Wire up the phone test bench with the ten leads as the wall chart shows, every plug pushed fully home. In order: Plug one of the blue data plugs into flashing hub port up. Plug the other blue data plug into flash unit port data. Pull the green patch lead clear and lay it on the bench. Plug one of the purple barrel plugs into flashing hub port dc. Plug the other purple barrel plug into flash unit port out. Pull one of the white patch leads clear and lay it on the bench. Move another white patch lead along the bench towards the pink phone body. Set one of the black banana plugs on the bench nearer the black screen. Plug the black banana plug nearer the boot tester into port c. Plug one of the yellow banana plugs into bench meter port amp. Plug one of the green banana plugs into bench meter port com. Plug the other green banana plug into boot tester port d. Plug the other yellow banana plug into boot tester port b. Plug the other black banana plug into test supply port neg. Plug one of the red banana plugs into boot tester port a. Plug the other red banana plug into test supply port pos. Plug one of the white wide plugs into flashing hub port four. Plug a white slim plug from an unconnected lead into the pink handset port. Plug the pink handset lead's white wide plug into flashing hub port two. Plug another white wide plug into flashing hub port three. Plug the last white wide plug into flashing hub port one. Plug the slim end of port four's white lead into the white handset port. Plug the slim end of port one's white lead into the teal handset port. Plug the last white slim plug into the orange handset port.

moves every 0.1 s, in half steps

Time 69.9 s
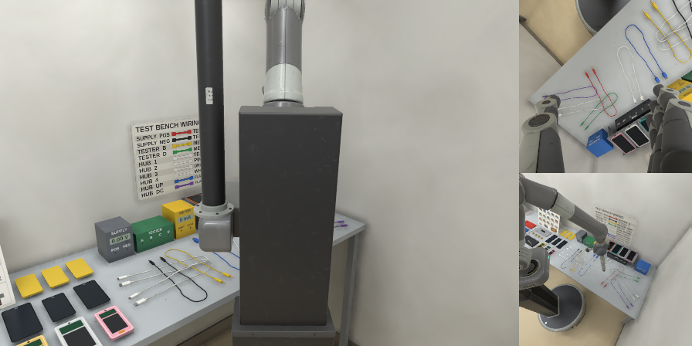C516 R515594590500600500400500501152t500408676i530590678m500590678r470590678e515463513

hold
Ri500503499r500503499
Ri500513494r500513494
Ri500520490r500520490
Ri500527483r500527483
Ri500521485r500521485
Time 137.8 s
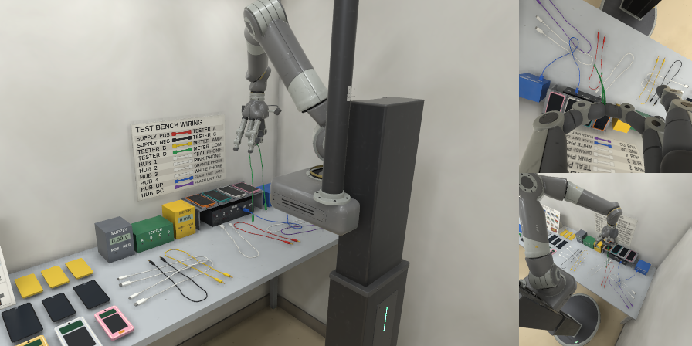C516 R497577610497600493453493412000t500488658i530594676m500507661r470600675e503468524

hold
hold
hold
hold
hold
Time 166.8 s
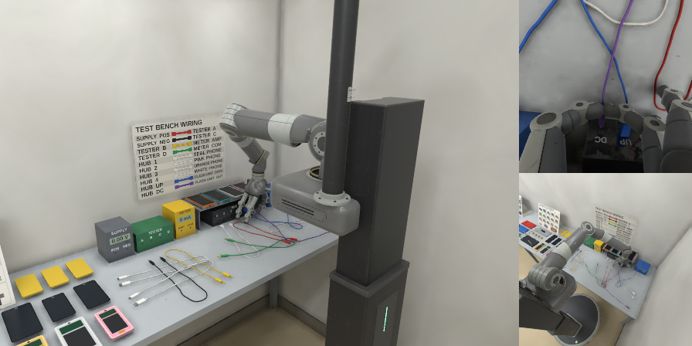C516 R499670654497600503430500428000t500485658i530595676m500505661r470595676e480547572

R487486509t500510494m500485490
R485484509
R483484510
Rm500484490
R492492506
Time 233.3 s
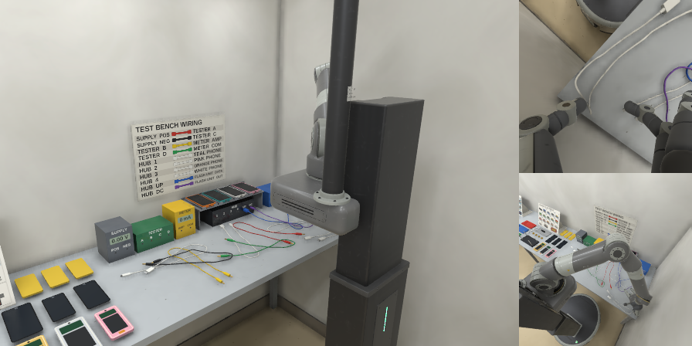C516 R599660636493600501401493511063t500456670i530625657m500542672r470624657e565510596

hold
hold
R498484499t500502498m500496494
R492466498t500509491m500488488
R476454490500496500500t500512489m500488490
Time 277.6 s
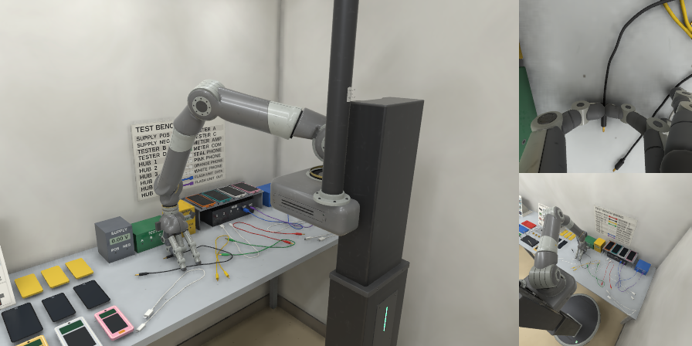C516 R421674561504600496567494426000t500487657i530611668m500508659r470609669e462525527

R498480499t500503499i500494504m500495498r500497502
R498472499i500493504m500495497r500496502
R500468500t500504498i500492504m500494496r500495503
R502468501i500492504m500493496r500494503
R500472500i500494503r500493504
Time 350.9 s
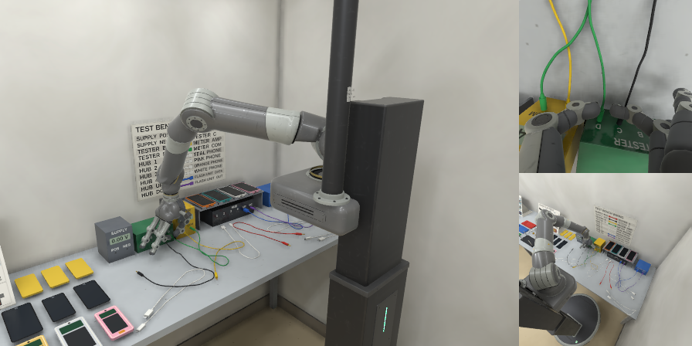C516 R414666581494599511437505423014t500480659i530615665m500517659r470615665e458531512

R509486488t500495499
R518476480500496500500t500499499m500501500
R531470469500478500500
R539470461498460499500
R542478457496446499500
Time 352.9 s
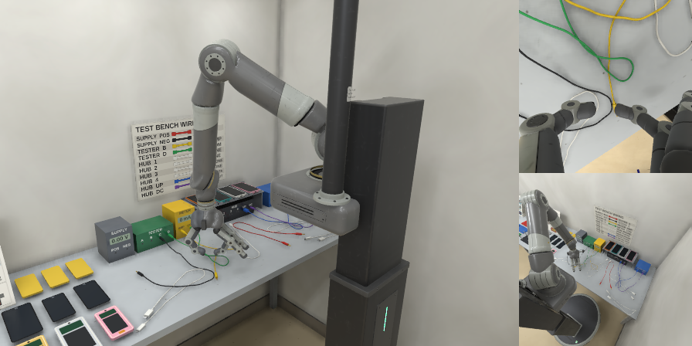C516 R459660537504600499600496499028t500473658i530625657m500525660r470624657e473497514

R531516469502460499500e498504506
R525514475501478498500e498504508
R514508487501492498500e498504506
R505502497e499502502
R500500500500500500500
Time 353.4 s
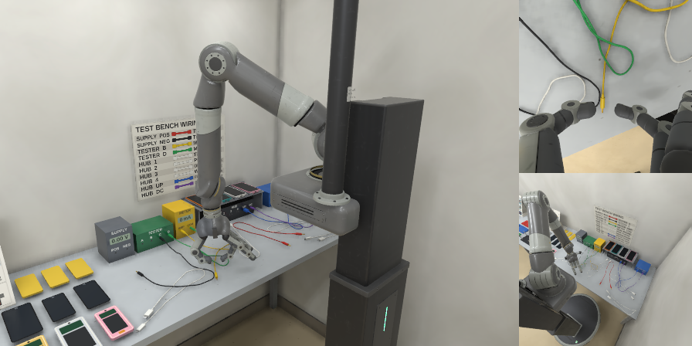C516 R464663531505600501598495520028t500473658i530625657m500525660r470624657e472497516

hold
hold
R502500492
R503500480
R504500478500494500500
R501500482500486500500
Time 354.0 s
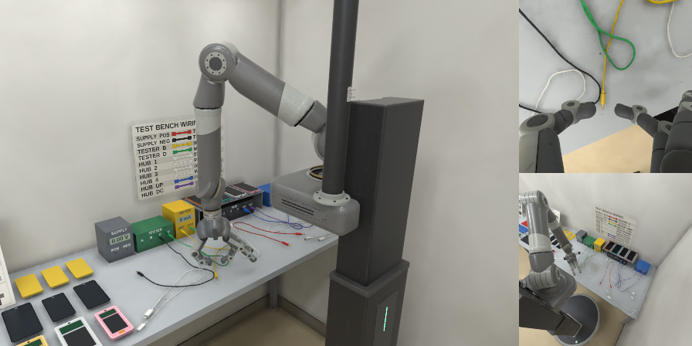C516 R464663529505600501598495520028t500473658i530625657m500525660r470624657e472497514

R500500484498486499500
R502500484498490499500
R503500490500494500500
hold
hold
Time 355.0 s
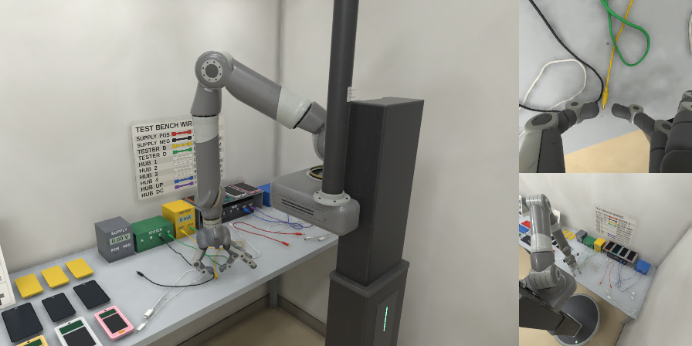C516 R465671525505600501595494529017t500478658i530625657m500519660r470624657e469503517

R501526498t500501500i500499500m500499500
R500514500t500500499m500498499
R500504500t500502498i500498501m500495498r500496503
Rt500501500i500503497m500501500r500500499
Ri500503497m500502501r500501499
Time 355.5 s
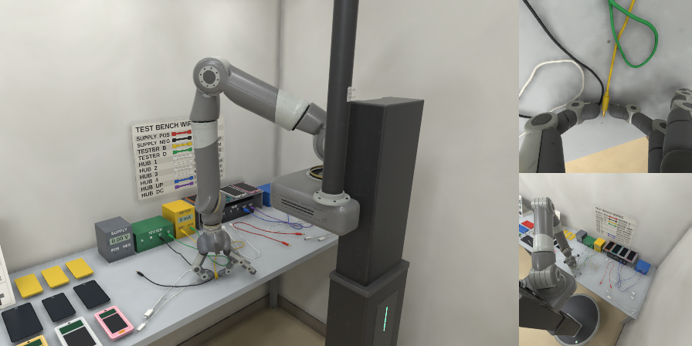C516 R465674525505600501595495529012t500480657i530618663m500515659r470622659e467507520

Rt500503501i500507494m500498501
Rt500505501m500496501
Rt500505500m500496500
Rt500505500m500495500
Rt500504500m500495500
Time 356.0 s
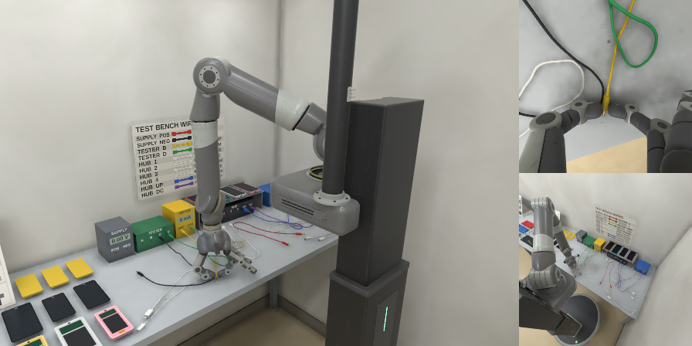C516 R465674525505600501595495529006t500484658i530624657m500513660r470624657e467507520

Rt500500499m500498499
Rt500503498i500498502m500495497r500496504
Ri500494505m500494497r500493506
Ri500492507r500493506
Ri500493506r500493506
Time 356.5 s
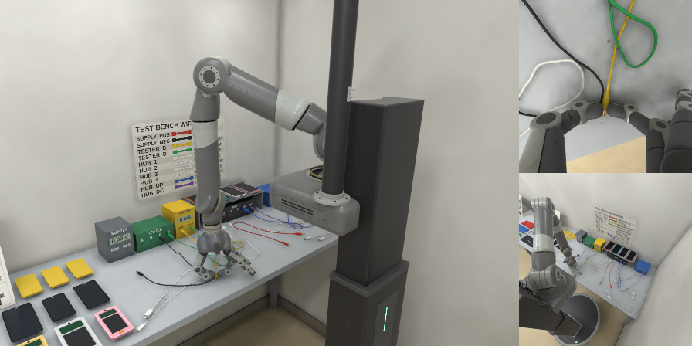C516 R465674525505600501595495529004t500485658i530618663m500512660r470618663e467507520

Ri500494505r500493505
R502498499r500495503
R505496497
R512494493r500495503
R518496488t500504498i500498501m500495497r500492505
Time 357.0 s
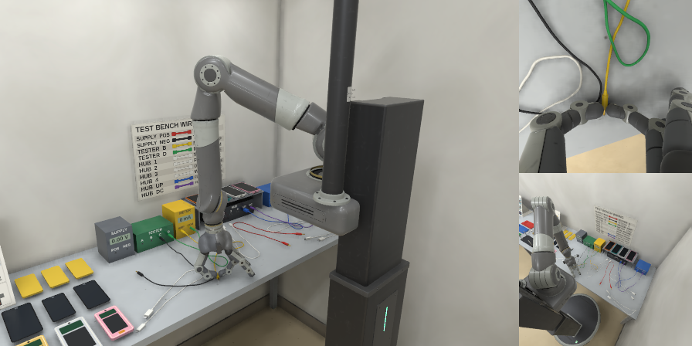C516 R467673524505600501595495530003t500485658i530613667m500511660r470610668e468506520

R520498487i500497502m500494497r500492505
R522502485i500497502r500492505
R515504489i500494504r500493504
R510504492t500503499i500496503m500496498r500496502
Rt500501499i500501500m500498499r500501499
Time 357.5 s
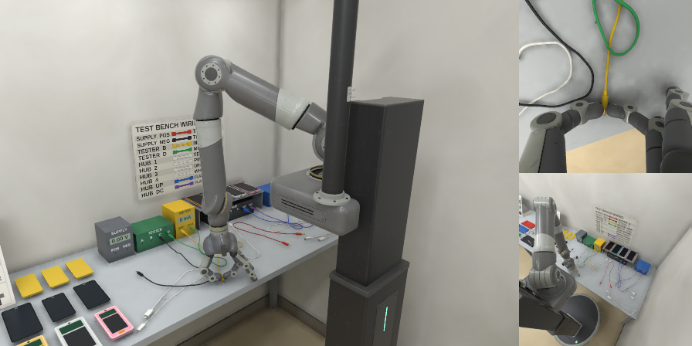C516 R471674521505600501595494530003t500485658i530608671m500511660r470601674e468506523

R502504499t500499500i500504497m500501500r500503498
Rt500497500m500502500
Rt500496500i500504497m500504500
Rt500495500m500505500
R500500500t500496500i500508494m500506500r500507496
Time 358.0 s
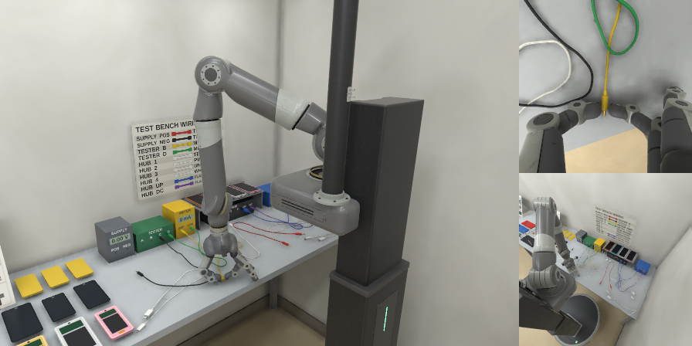C516 R471674521506600501595494529010t500481658i530608670m500515660r470604672e468506523

Ri500508494r500513491
Ri500515488r500519486
Rr500514490
Rr500508494
Ri500508493
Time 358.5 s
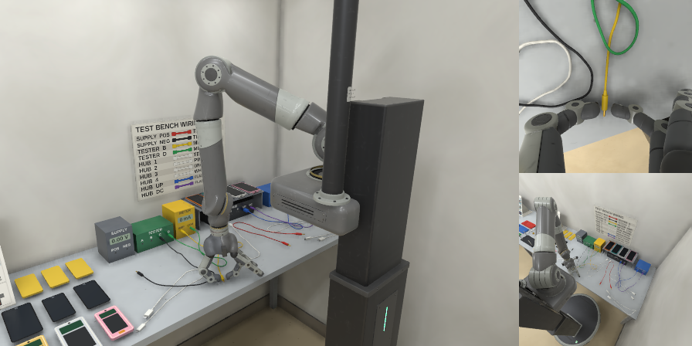C516 R471674521505600501595495529016t500479658i530620661m500519660r470624658e468506524

R499500502i500505496r500501499
R496500514
R493500525
R494504530
R494508530
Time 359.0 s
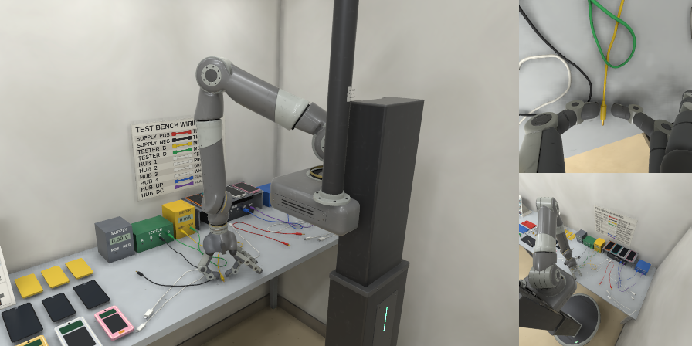C516 R470675525505600501595495530017t500479658i530624657m500519660r470625657e468507526

R495506517
R498502506
hold
hold
R498502501
R495502503t500503501m500496500
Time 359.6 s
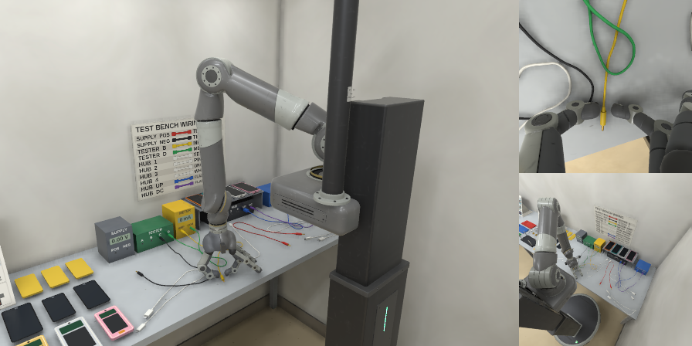C516 R469675528505600501595495530016t500480657i530625657m500519660r470625657e468507527

Rt500504501m500495500
Rt500504501m500495500
Rt500504500m500495500
R502502501t500504500m500495500
Rt500504500m500495500
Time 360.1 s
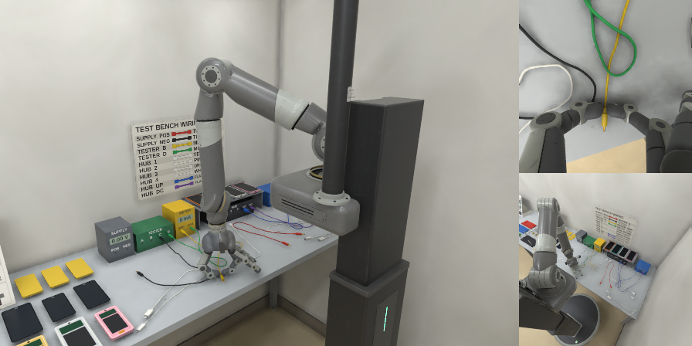C516 R468675528505600501595495530003t500485658i530625657m500511660r470625657e468507527

Rt500504500m500495500
Rt500504500m500495500
Rt500501500m500499500
Rt500502499i500499501m500496498r500499501
Rt500503498i500496503m500494497r500494505
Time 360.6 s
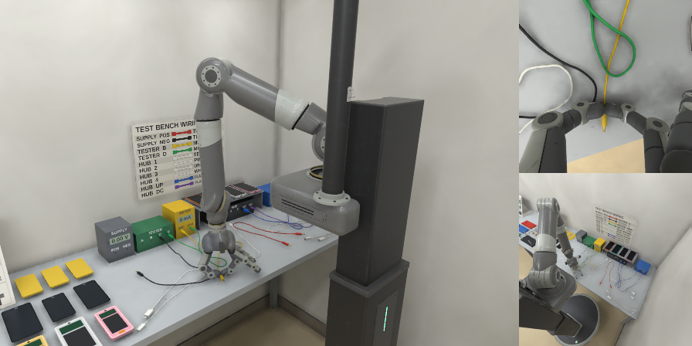C516 R468675528505600501595495529000t500486658i530624658m500508660r470624657e468507527

Ri500494505m500494497r500493506
Ri500493506r500492506
Ri500492506r500492506
Rr500493505
Rr500493504
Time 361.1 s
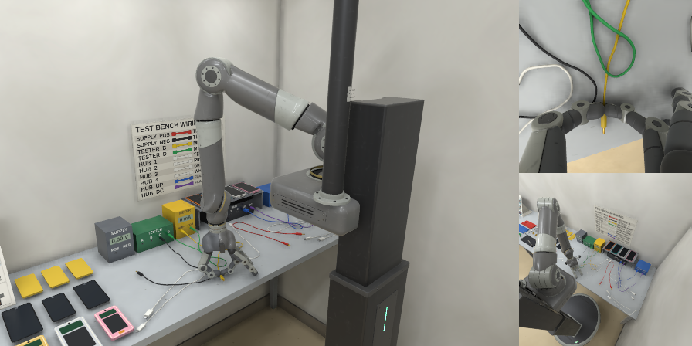C516 R468675528505600501595495529000t500487658i530613666m500507660r470612667e468507527

R502500499i500496503r500495503
R502494499i500495503
R501488498
R500480500
R502472501
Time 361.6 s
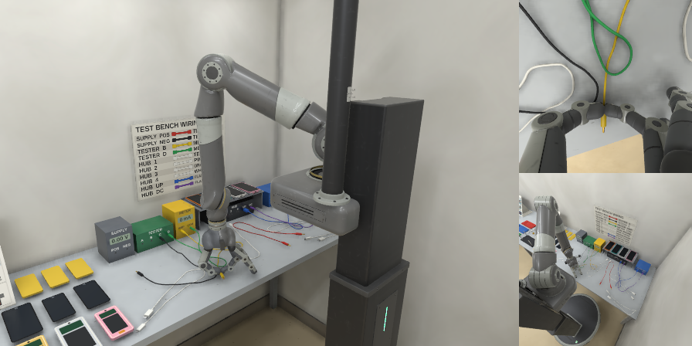C516 R469672528505600501595495529000t500487658i530608669m500507660r470608669e469505525

R501468498
R501468498
R500474500
R500482500
R500490500
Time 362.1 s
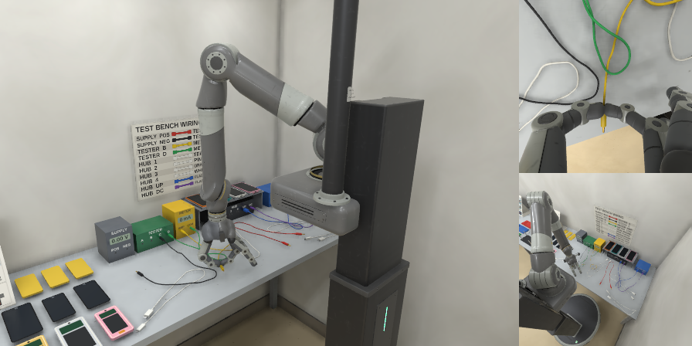C516 R469665528505600501595495529000t500487658i530608669m500507660r470608669e473497520

hold
hold
R494490498500508500500i500501500
R487476495500518500500i500502499r500502499
R480464489499530502500i500503498r500503498
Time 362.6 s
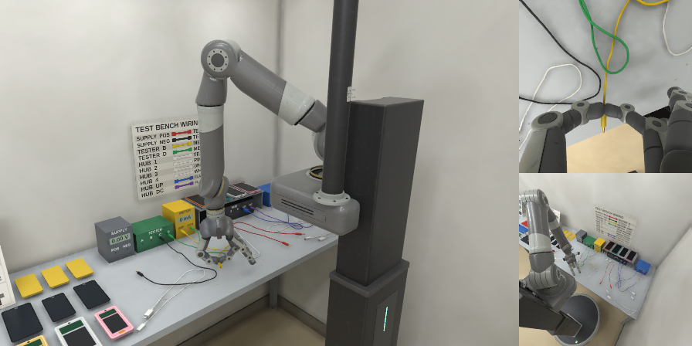C516 R467662527505600501597495523000t500487658i530609669m500507660r470609669e474495515

R475458485499544502500i500503498r500503498
R471450486499556502500i500503498
R466448487499564502500r500502499
R458456493499562502500
R454472503499558502500i500501499
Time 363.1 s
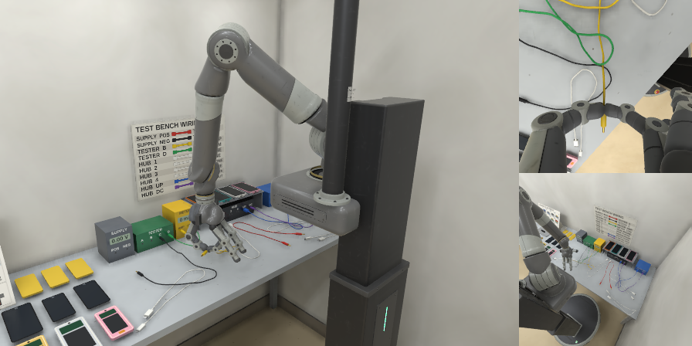C516 R457648524502600498594498465000t500487658i530612667m500507660r470613666e480488498

R455500515499558502500
R458524526499558502500
R456528536501562504500
R451522539501566504500
R448512540501566502500
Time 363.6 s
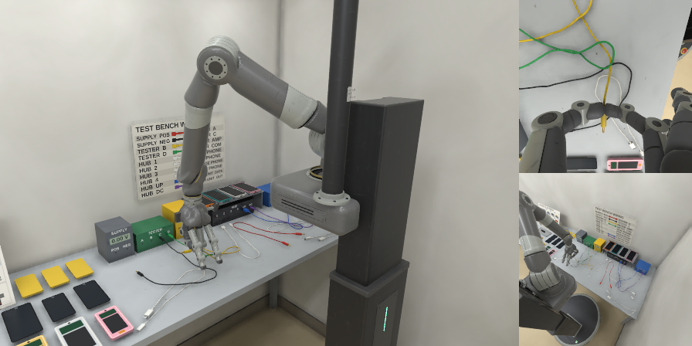C516 R443653533498600498556499417000t500487658i530613666m500507660r470613666e474496496

R447506544503566503500
R448504542503568503500
R448504542503568503500
R448506542503566503500
R448510542503566503500
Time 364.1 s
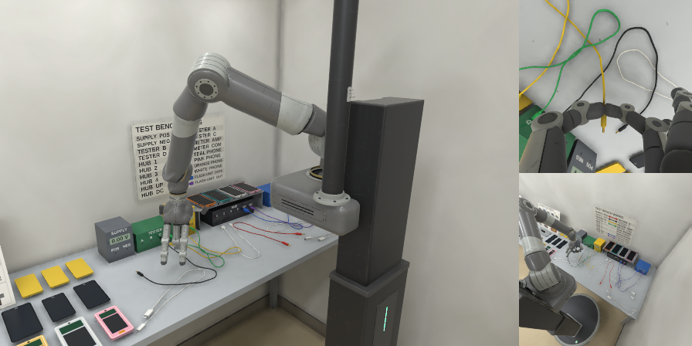C516 R430654543497600502501502400000t500487658i530613666m500507660r470613666e468507493

R448518542503568503500
R450526541504568501500
R453532537504566501500
R455538538504562501500
R453538546502548501500
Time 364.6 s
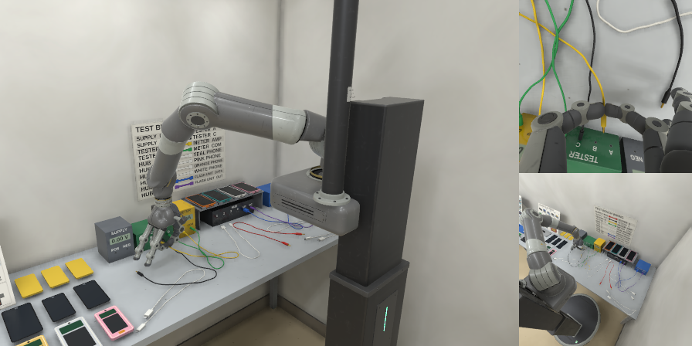C516 R415663556500600507438506422000t500487658i530613666m500507660r470613666e461525493

R453534548499528502500
R460524541501514502500
R474514530
R486506515
hold
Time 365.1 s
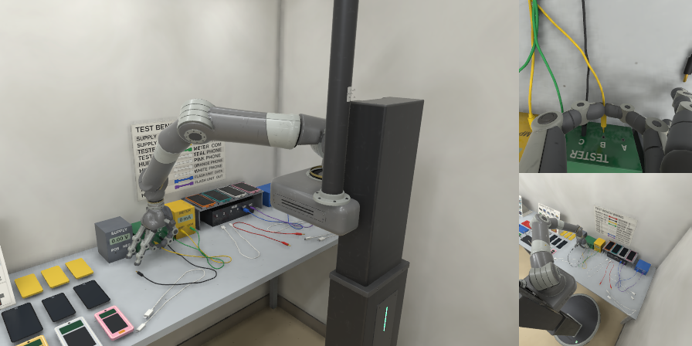C516 R407668564500600508430506429000t500487658i530613666m500507660r470613666e457537501

hold
hold
R495500505499498502500
R489502510
R489502510
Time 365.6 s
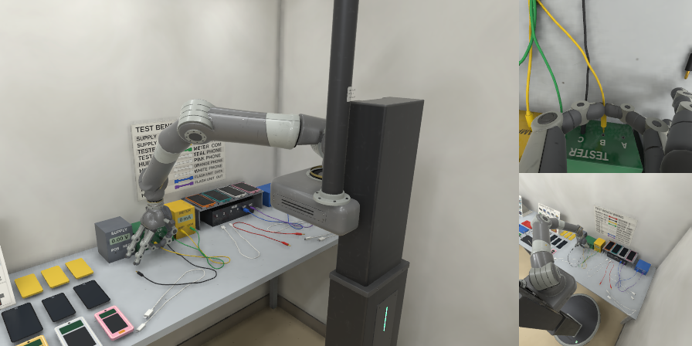C516 R406668566499600508431505428000t500487658i530613666m500507660r470613666e457537503

R492504508r500501499
R494504507i500501500
R494504507
R494504507
R497504505i500501499
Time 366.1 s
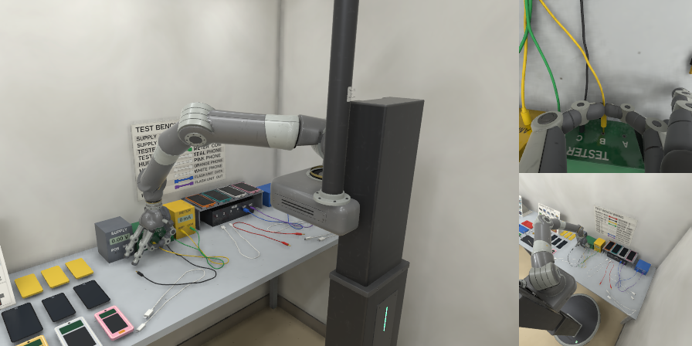C516 R404670567499600508431505428000t500487658i530614666m500507660r470614665e457540504

R497502505
R494500507
R492492506t500503498i500499500
R489486503t500504498i500497502m500494496r500499501
R487482503i500496502m500493496r500497502
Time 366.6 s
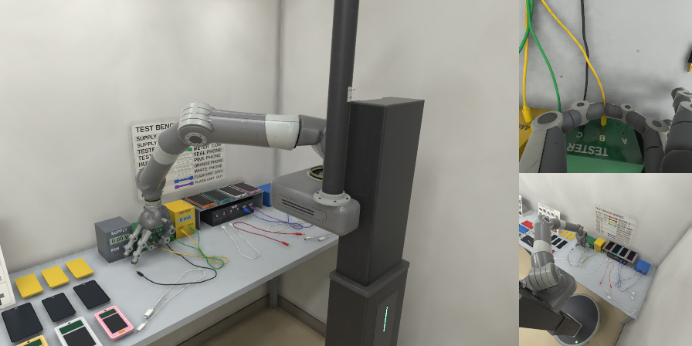C516 R403668567500600508431505428000t500486658i530613666m500507660r470614666e457540505

R489484503t500505497i500496503r500496503
R491488504t500506497i500496503m500491495r500495503
Ri500496503r500495503
Rt500507496i500496503m500490493r500496503
R492496506i500496502m500489493r500496503
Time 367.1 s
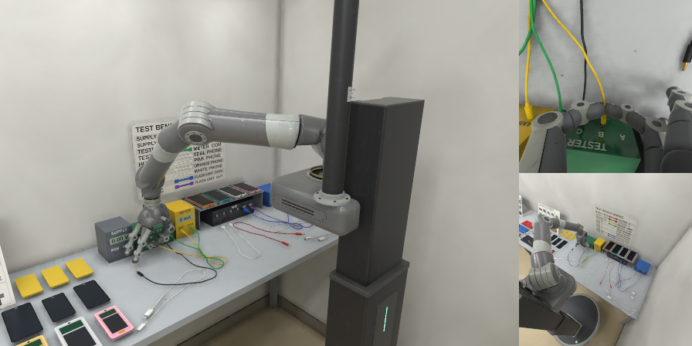C516 R403667567500600507431505428000t500486658i530607670m500507661r470607670e457539504

Rt500508496m500488493r500495502
Rt500508495i500497502m500487492r500497502
R490496508t500509495i500495502r500496502
Ri500494503m500486491r500496502
R490494508499500502500
Rt500510494i500496502m500485490r500495502
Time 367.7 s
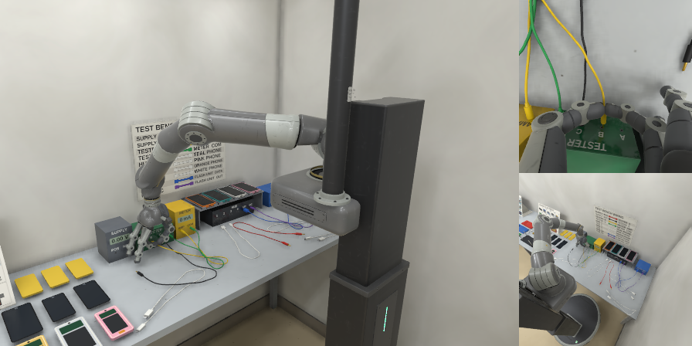C516 R403667567500600507431505428000t500487658i530599674m500507661r470600674e457539505

hold
Ri500497502r500496502
hold
R489496510
R487498511503494503500
R484498514506490508500
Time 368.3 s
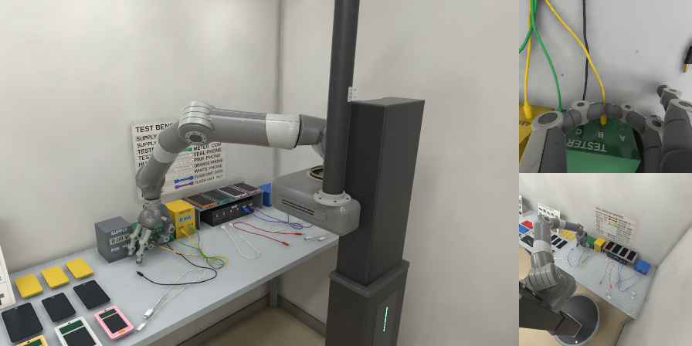C516 R403667567499600508433505426000t500487658i530596676m500507661r470595676e457539505

R481496518508490510500
R477492519508490508500
R470488521505492505500
R465486524
R460486525
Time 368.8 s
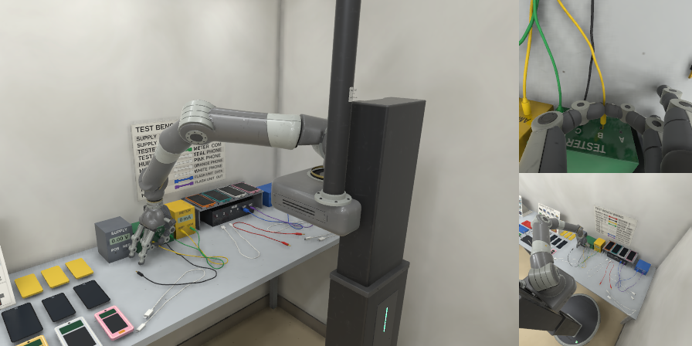C516 R403668568496599510437505422000t500487658i530596676m500507661r470595676e457538503

R458484526
hold
hold
R468488519
R479492511
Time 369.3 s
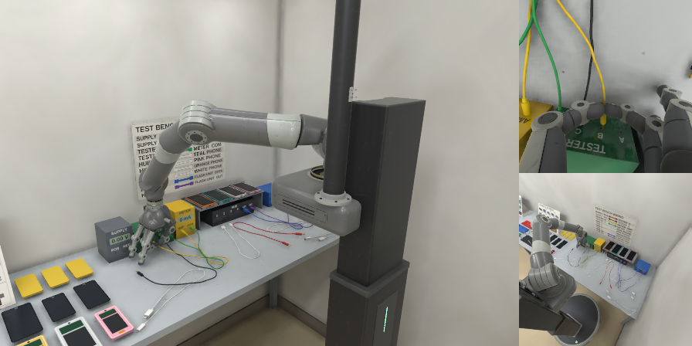C516 R403668567496599510437505422000t500487658i530596676m500507661r470595676e457538503

R491496504
R501498498501500504500
R506500493496504501500
R509502490490508497500
R511502488488510497500
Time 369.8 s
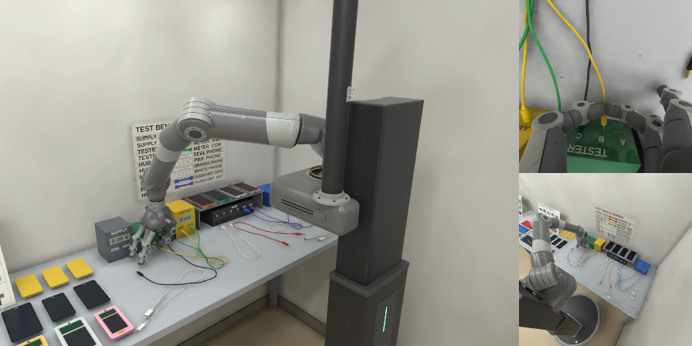C516 R405668566494600508434502425000t500487658i530596676m500507661r470595676e457536503

R511502488490510497500
R508502492494506498500
R503500497
hold
hold
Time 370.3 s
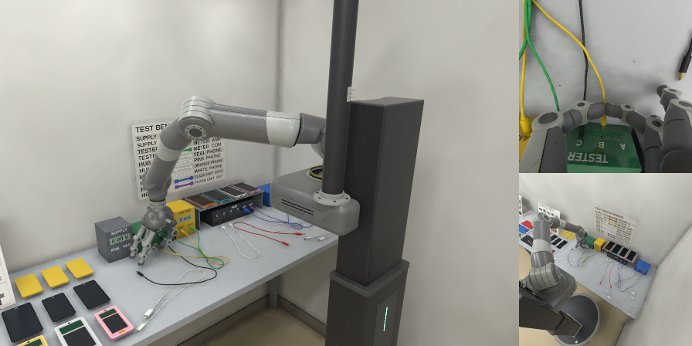C516 R406669564496600504431500428000t500487658i530596676m500507661r470595676e457535505

R498498508503502495500
R494496515506502491500
R493498511506500493500
R494498509
R497500505
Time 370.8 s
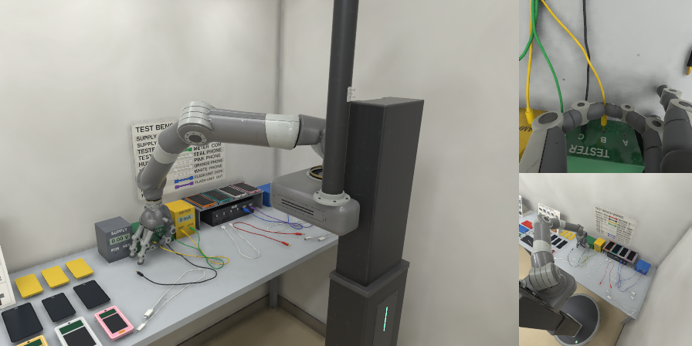C516 R405668567500600507431506428000t500487658i530596676m500507661r470595676e457539504

hold
R499502502
hold
hold
hold
R499496498
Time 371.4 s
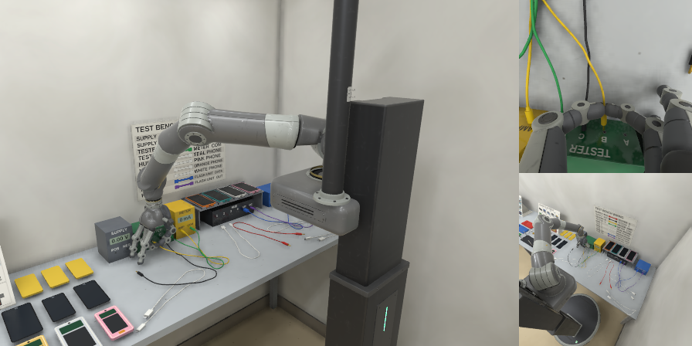C516 R404668567500600507431505428000t500487658i530596676m500507661r470595676e457539505

R499494498
hold
R500498500
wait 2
R499500502
hold
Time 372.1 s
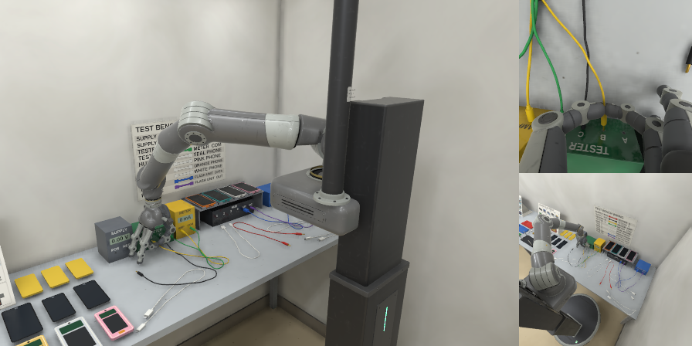C516 R404668567500600507431505428000t500487658i530596676m500507661r470595676e457539504

R499500504
R497500503
R497500503
R495498503
R493496502
